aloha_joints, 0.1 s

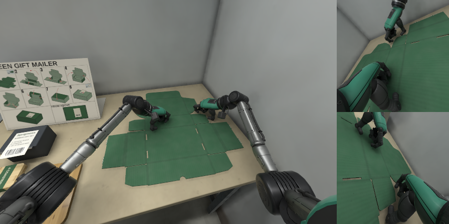R joints 30 21 3 77 48 -71 -53, 592 -295 1, 17 0 -99, 73 67 13, 33, tips 13 14 108, 16 79 109, 6 44 74, -10 40 66, -21 39 60. L joints 51 7 -47 66 52 -63 -18, 557 -61 1, -7 -6 -100, -57 82 0, 31, tips 16 -14 108, 16 -78 109, 6 -44 74, -10 -40 66, -21 -39 60. Torso joints 292. Base. Head -10 38. Camera 114 -15 504, 72 -14 -68, -17 -99 1
[0.887, 0.118, -0.820, 1.150, 0.912, -1.094, -0.317, 0.33, 0.016, -0.014, 0.108, 0.016, -0.078, 0.109, 0.006, -0.044, 0.074, -0.010, -0.040, 0.066, -0.021, -0.039, 0.060, 0.515, 0.358, 0.055, 1.343, 0.837, -1.238, -0.933, 0.34, 0.013, 0.014, 0.108, 0.016, 0.079, 0.109, 0.006, 0.044, 0.074, -0.010, 0.040, 0.066, -0.021, 0.039, 0.060, 0.292, 0.000, 0.000, 0.000, -0.173, 0.669]

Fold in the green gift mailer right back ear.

[0.880, 0.110, -0.823, 1.117, 0.919, -1.079, -0.340, 0.36, 0.015, -0.013, 0.110, 0.015, -0.081, 0.110, 0.006, -0.044, 0.075, -0.010, -0.040, 0.066, -0.021, -0.039, 0.060, 0.521, 0.346, 0.044, 1.332, 0.832, -1.227, -0.929, 0.33, 0.017, 0.014, 0.109, 0.015, 0.079, 0.109, 0.006, 0.043, 0.074, -0.010, 0.040, 0.066, -0.021, 0.040, 0.060, 0.292, 0.000, 0.000, 0.000, -0.175, 0.669]
